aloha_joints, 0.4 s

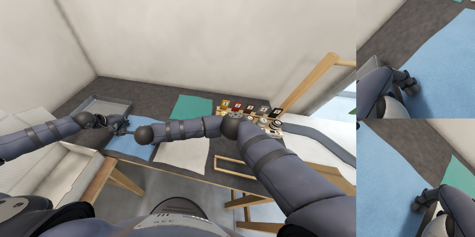R joints 71 -8 -101 88 -145 90 -76, 450 158 875, 0 0 -100, 100 -4 0, 56, tips 15 11 124, 24 82 125, 7 83 125, -10 40 66, -21 39 59. L joints 39 78 -62 110 58 -38 24, 489 358 875, 0 0 -100, -96 29 0, 57, tips 15 -10 125, 24 -83 125, 6 -82 125, -10 -40 66, -21 -39 59. Torso joints 728. Base. Head 5 50. Camera 126 7 1436, 64 6 -76, 9 -100 0
[0.678, 1.353, -1.075, 1.913, 1.011, -0.657, 0.417, 0.59, 0.015, -0.010, 0.125, 0.024, -0.083, 0.125, 0.006, -0.082, 0.125, -0.010, -0.040, 0.066, -0.021, -0.039, 0.059, 1.240, -0.144, -1.757, 1.532, -2.528, 1.576, -1.330, 0.59, 0.015, 0.011, 0.124, 0.024, 0.082, 0.125, 0.007, 0.083, 0.125, -0.010, 0.040, 0.066, -0.021, 0.039, 0.059, 0.728, 0.000, 0.000, 0.000, 0.086, 0.871]

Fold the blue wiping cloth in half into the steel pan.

[0.674, 1.345, -1.079, 1.903, 1.012, -0.656, 0.413, 0.51, 0.015, -0.020, 0.123, 0.024, -0.078, 0.125, 0.006, -0.078, 0.124, -0.010, -0.040, 0.065, -0.021, -0.039, 0.058, 1.236, -0.147, -1.762, 1.520, -2.529, 1.567, -1.332, 0.51, 0.015, 0.021, 0.124, 0.024, 0.078, 0.125, 0.007, 0.079, 0.124, -0.010, 0.040, 0.065, -0.021, 0.039, 0.058, 0.728, 0.000, 0.000, 0.000, 0.088, 0.872]
